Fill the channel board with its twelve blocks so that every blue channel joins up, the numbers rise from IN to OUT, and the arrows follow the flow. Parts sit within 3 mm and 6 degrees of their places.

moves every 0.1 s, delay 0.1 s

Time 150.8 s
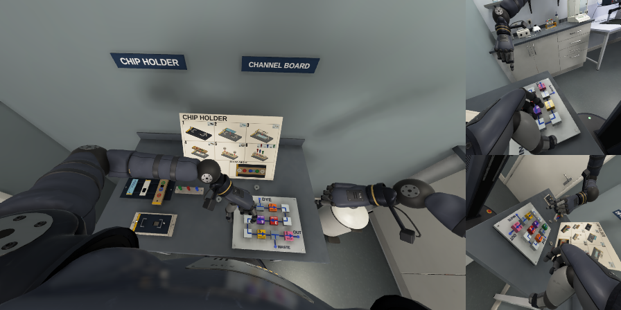C554 R591644301501597526400499507047t515504624i515589625m507544574r490540566l478539559e641563225 L509646289498592461400501506044t515493624i515412625m507456572r490460564l479461557e408589311 E512554

L463499531
L467500528r500500501l500500501
L472501524
L479501518
L485500512
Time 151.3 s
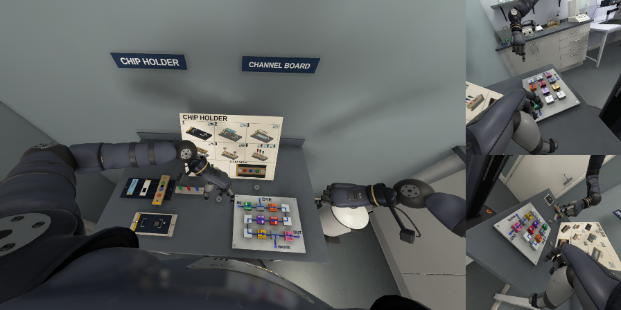C554 R592644301501597526400499507047t515504624i515589625m507544574r490540566l478539559e641563225 L491644305498592461400501506047t515496624i515411625m506456574r490460566l478461559e395581305 E512554

L492500507
hold
hold
hold
hold
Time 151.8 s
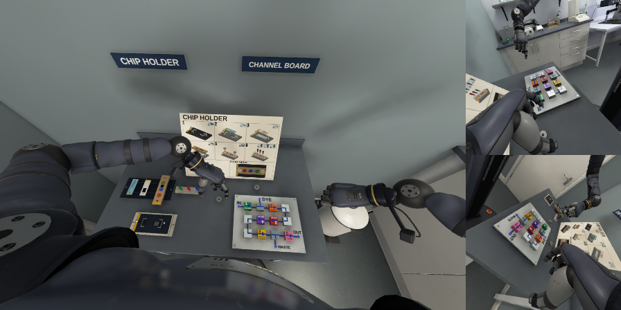C554 R592644301501597526400499507047t515504624i515589625m507544574r490540566l478539559e641563225 L487644309498592461400501506047t515496624i515411625m507456574r490460566l478461560e393580304 E512554

hold
hold
hold
hold
hold
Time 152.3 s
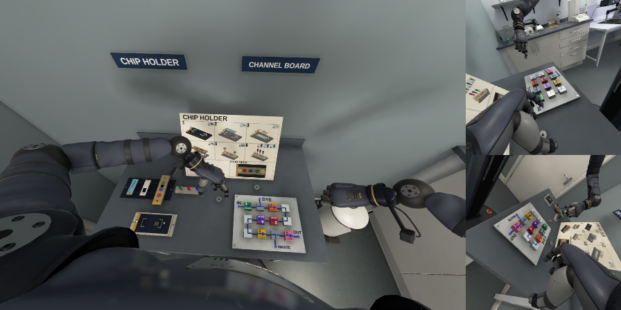C554 R592644301501597526400499507047t515504624i515589625m507544574r490540566l478539559e641563225 L487644309498592461400500506047t515496624i515411625m507456574r490460566l478461560e393580304 E512554

done
